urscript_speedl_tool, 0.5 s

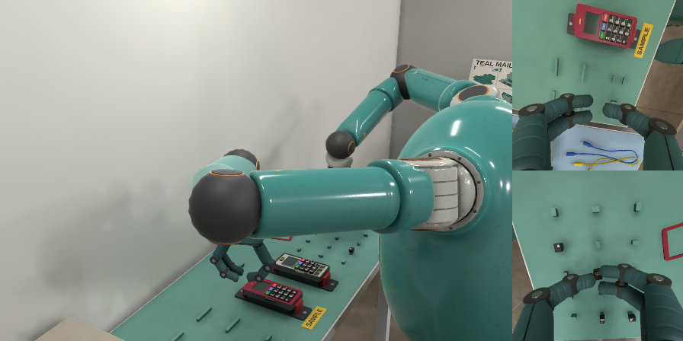R 197 713 1289, -1 100 -1, -85 0 52, 3, tips 0 -11 130, 12 10 131, -12 8 130. L -37 614 911, 1 100 0, 92 -1 -38, 12, tips 0 15 130, 12 -14 130, -12 -14 130. Base. Camera 1555, -1 39 92, 100 2 0

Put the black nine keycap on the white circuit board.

speedl(in_tool([0.258, -0.046, -0.014, 0.01, -0.02, 0.14]), a=5) # right
rq_move(255) # right
set_thumb([0.000, 0.000, 0.000]) # right
set_index([0.000, 0.000, 0.000]) # right
set_middle([0.000, 0.000, 0.000]) # right
speedl(in_tool([0.000, 0.000, 0.000, 0.00, 0.00, 0.00]), a=5) # left
rq_move(232) # left
set_thumb([0.000, 0.000, 0.000]) # left
set_index([0.000, 0.000, 0.000]) # left
set_middle([0.000, 0.000, 0.000]) # left
set_base([0.000, 0.000, 0.000])
